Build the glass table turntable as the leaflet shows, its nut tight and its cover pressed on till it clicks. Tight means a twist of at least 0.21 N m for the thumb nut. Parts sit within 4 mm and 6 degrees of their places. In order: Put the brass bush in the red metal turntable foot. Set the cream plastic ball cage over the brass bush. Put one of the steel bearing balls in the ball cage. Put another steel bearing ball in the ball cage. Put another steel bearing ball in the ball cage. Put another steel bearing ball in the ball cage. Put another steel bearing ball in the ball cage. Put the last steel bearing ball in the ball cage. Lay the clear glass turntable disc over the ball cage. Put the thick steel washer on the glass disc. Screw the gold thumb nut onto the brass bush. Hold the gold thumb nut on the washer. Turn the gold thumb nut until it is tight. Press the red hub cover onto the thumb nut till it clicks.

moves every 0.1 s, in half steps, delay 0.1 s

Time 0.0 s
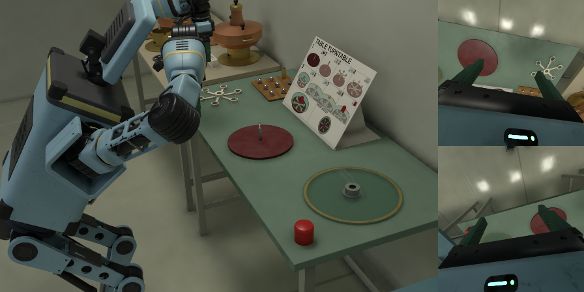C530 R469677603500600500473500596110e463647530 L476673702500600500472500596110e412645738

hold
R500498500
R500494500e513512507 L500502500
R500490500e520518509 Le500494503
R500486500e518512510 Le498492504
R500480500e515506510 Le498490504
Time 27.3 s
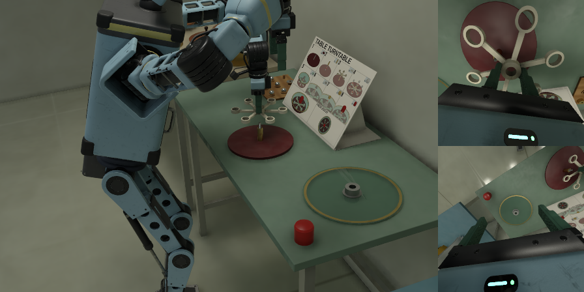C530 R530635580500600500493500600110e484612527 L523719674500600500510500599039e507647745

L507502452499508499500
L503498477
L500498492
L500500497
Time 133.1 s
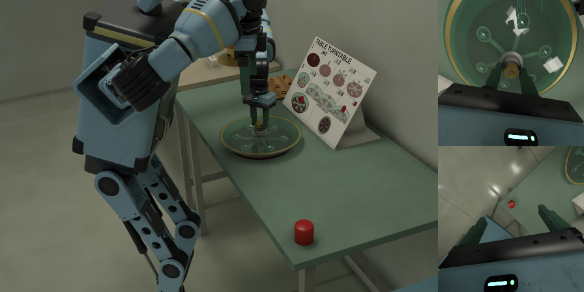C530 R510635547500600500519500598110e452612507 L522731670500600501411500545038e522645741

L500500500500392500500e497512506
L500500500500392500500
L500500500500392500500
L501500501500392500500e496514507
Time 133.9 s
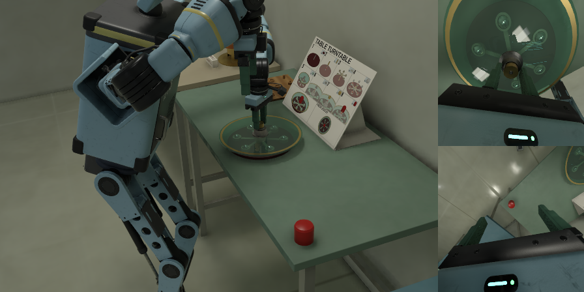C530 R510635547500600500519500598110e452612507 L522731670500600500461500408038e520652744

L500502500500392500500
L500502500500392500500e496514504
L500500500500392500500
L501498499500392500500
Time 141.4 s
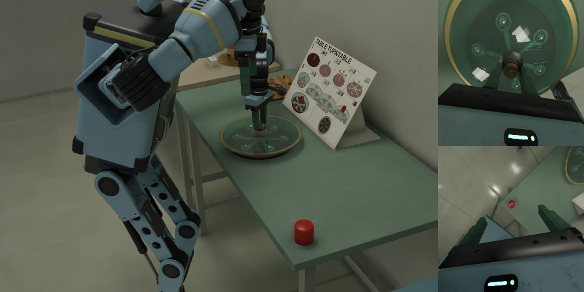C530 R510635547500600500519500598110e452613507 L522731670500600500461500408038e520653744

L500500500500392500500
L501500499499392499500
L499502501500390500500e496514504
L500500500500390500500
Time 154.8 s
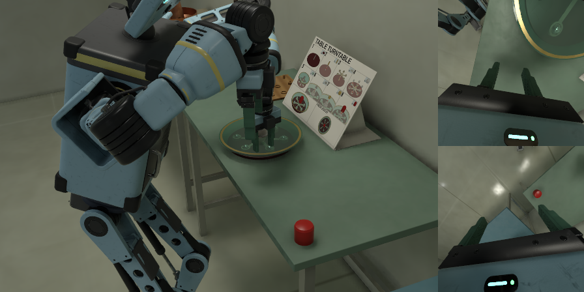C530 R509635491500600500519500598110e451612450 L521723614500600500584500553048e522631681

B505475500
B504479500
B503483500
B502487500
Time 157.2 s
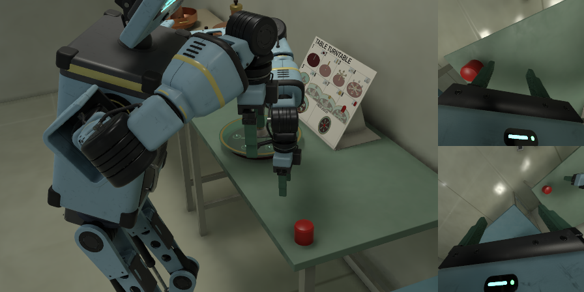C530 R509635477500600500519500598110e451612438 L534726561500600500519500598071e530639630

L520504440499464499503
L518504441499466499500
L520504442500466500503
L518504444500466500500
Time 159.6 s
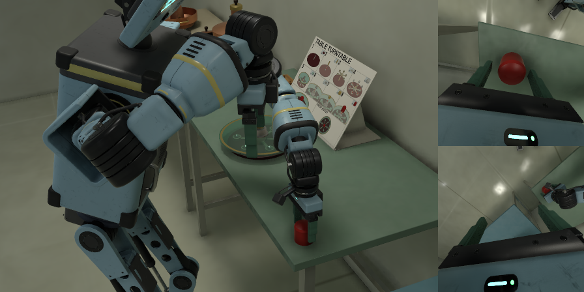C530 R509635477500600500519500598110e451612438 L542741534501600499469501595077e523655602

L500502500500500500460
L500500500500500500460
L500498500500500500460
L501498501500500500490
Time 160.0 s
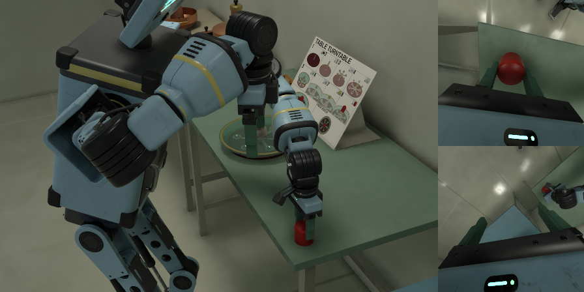C530 R509635477500600500519500598110e451612438 L542741534500600499469501595051e523655602

L500500500500500500490
L500500500500500500490
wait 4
L499478501
L498452504
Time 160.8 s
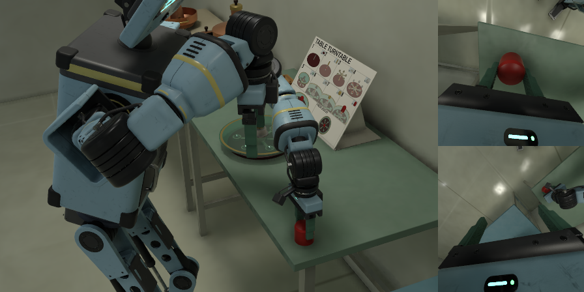C530 R509635477500600500519500598110e451612438 L542741534500600499469501595051e523654603

L498426516
L495412530
L492414552
L487430573
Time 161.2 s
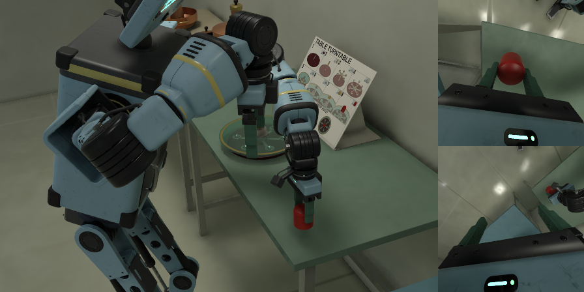C530 R509635477500600500519500598110e451612438 L542724538501600499469501595051e527641613

L485454592
L483474601e508460598
L482490606
L482498609
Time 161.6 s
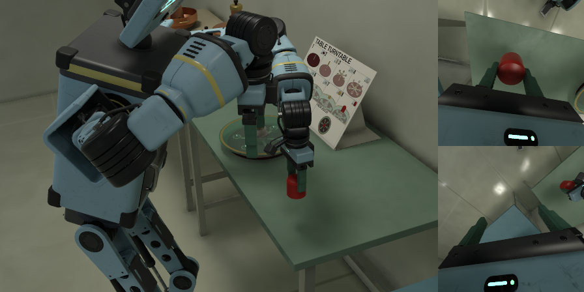C530 R509635477500600500519500598110e451612438 L539715558501600499469501595051e529632634

L482504609
L483500607
L482500609e476486600
L482500609e469488598
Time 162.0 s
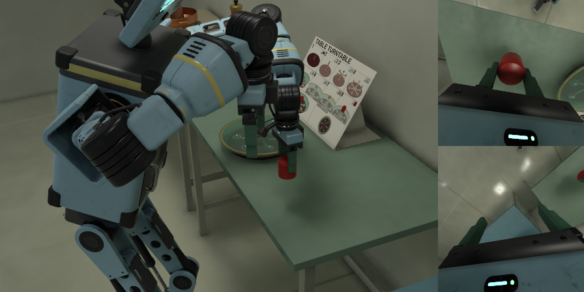C530 R509635477500600500519500598110e451612438 L535715582500600499469501595051e526630657

L482502606e462496600
L483500604e454500599
L485500606e445502599
L483502607e437506596
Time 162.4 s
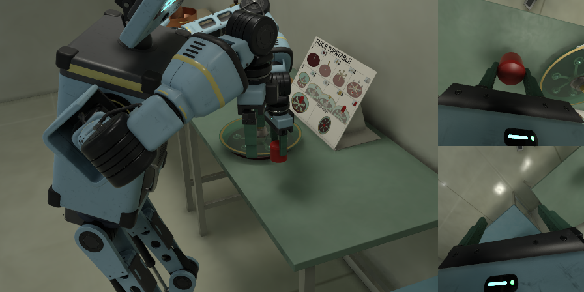C530 R509635477500600500519500598110e451612438 L531715606500600499469501595051e516629679

L483502604e428522596
L485500606e416534597
L482502606e407536591
L485500606e401540578
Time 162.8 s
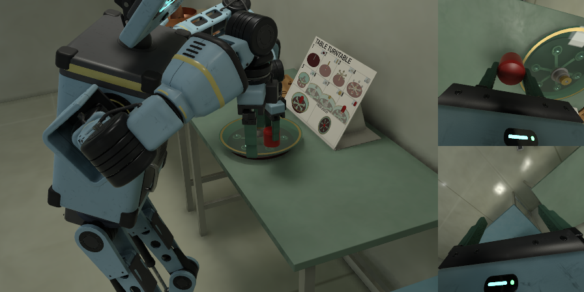C530 R509635477500600500519500598110e451612438 L528716629500600499469501595051e498636700

L485500606501500499500
L485500606
L483504601
L488500594
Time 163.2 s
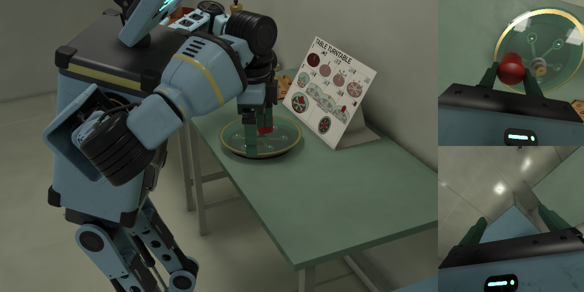C530 R509635477500600500519500598110e451612438 L524716653500600499469501595051e474643713

L490500570
L493500545
L497500523
L498500510
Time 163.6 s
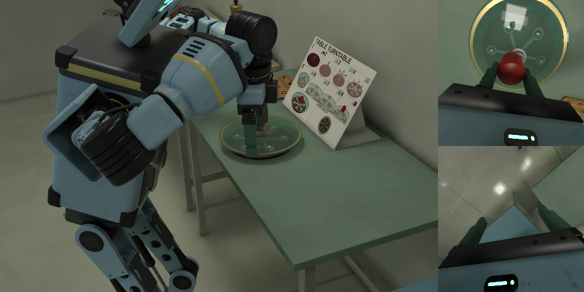C530 R509635477500600500519500598110e451612438 L522716667500600499469501595051e464646716

hold
hold
hold
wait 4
L500506511e489510500
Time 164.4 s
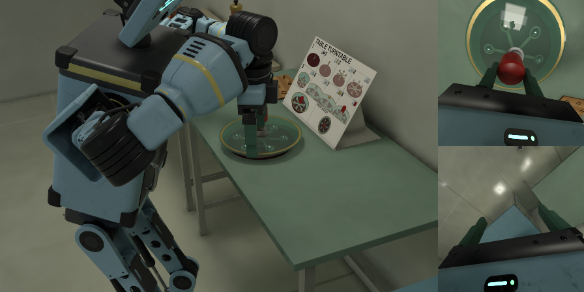C530 R509635477500600500519500598110e451612438 L522716667500600500469500595051e463646716

L500512520
L498516516
L500520506
L501530501
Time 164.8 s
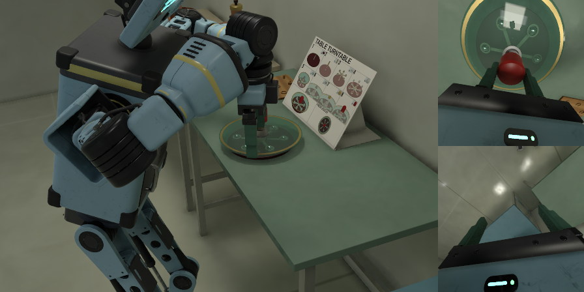C530 R509635477500600500519500598110e451612438 L522719670500600499469501595051e462648716

L500536500
L500534500
L500532500
L500530500
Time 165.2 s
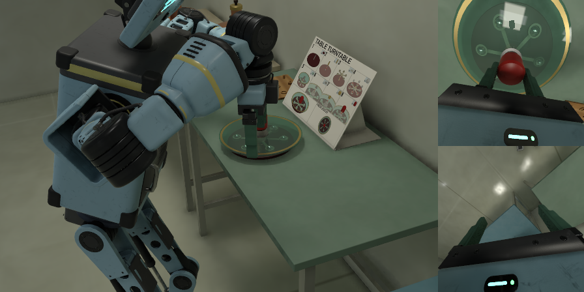C530 R509635477500600500519500598110e451612438 L522726670500600500469500595051e464647716

L500526500
L500522500
L500520500
L500520500
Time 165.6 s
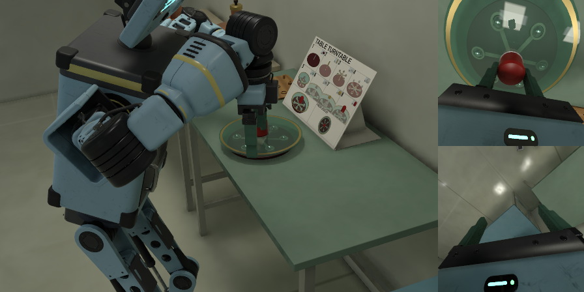C530 R509635477500600500519500598110e451612438 L522731670500600500469500595051e466647715

L500526500
L500526500
hold
hold
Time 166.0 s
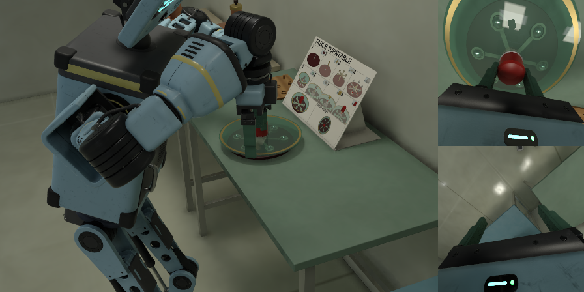C530 R509635477500600500519500598110e451612438 L522731670500600500469500595051e466647715

hold
L501518501
L501510501
L500502500
L501494499
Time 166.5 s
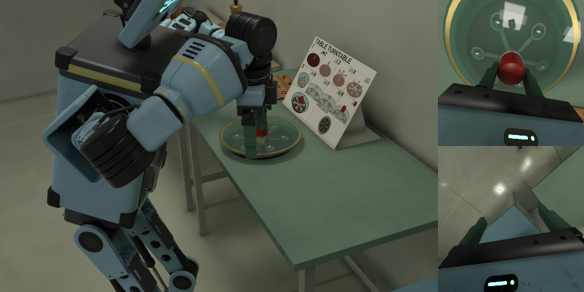C530 R509635477500600500519500598110e451613438 L522731670500600500469500595051e466647715

L501492499
hold
hold
hold
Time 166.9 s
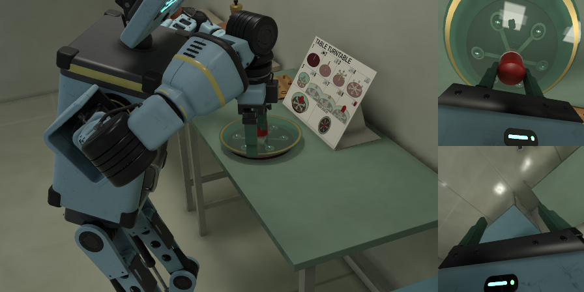C530 R509635477500600500519500598110e451612438 L522731670500600500469500595051e466647716

L501494499500500500529
hold
hold
hold
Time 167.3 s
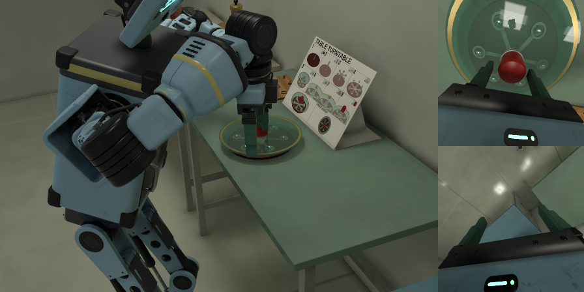C530 R509635477500600500519500598110e451612438 L522730670500600500469500595080e466647716

L499498501
L499482501
L499462501
L499440501
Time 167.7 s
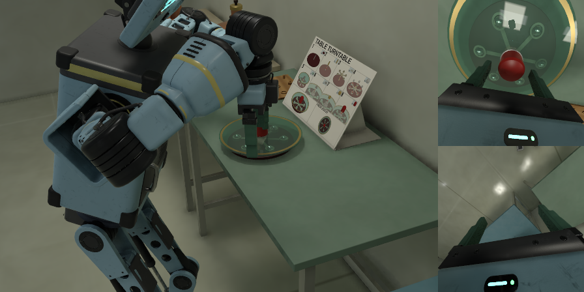C530 R509635477500600500519500598110e451612438 L522726670500600500469500595080e464647716

L499422501
L499418501
L500424500
L500440500
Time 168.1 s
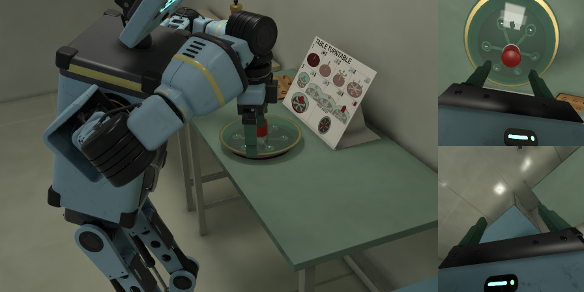C530 R509635477500600500519500598110e451612438 L522708670500600499469501595080e460647717

L500458500
L500480500
L500494500
hold
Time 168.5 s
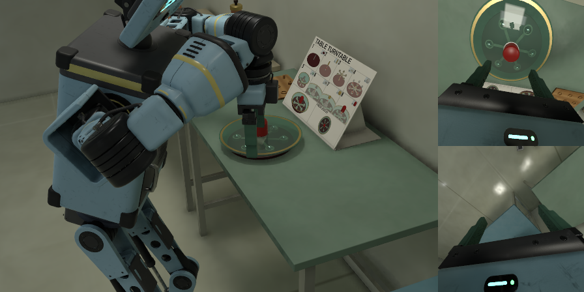C530 R509635477500600500519500598110e451612438 L522703670500600499469501595080e459647717

hold
hold
hold
hold
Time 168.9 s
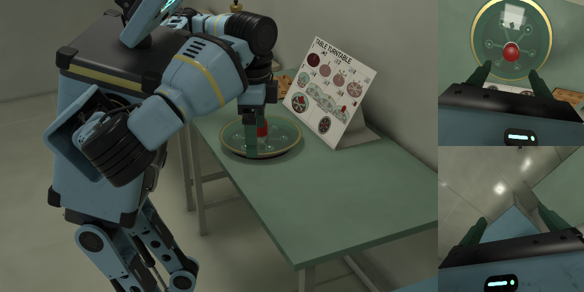C530 R509635477500600500519500598110e451612438 L522703670500600499469501595080e460647717

hold
hold
hold
hold
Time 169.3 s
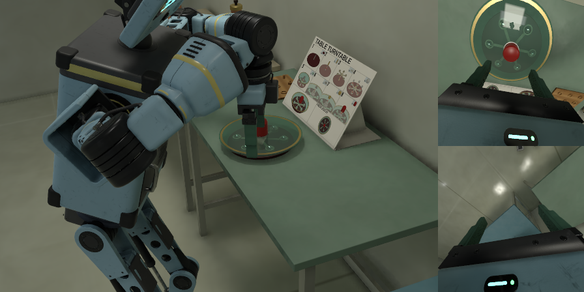C530 R509635477500600500519500598110e451612438 L522703670500600499469501595080e460647717

done
